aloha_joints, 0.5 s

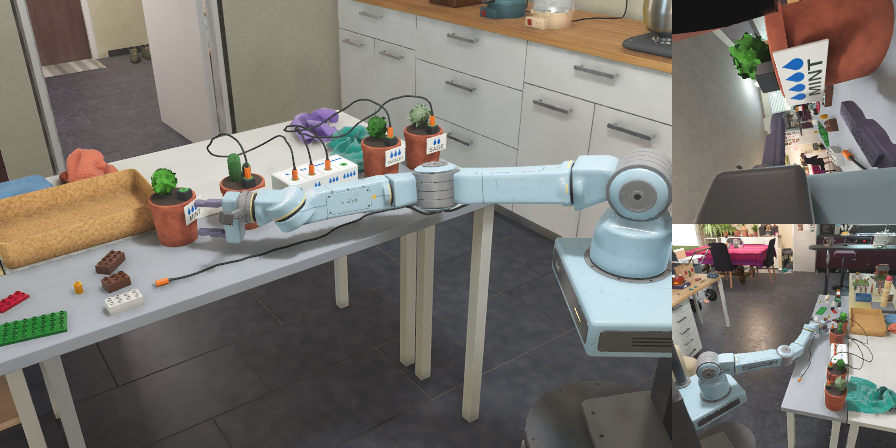R joints 23 99 100 51 -2 -35 5, 943 -27 864, 100 -7 0, 0 0 -100, 56. Torso joints 408. Base. Camera 537 1239 1484, 8 -88 -46, -100 -7 -4
[0.408, 1.735, 1.752, 0.888, -0.030, -0.617, 0.092, 0.78, 0.408, 0.000, 0.000, 0.000]

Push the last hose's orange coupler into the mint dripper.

[0.277, 1.705, 1.754, 0.588, -0.160, -0.427, 0.148, 0.67, 0.408, 0.000, 0.000, 0.001]
